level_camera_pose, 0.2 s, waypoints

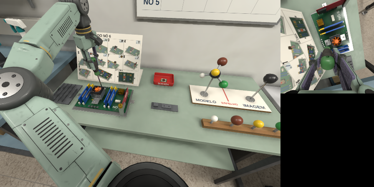R -234 332 533, -1 100 0, -48 0 -88, 31. Base. Head 9 46. Camera 529, 0 72 70, 100 0 0
R442583383499600500452500412031 B500500500 E500500

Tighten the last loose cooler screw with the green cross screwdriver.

R441584384500600499416499446022
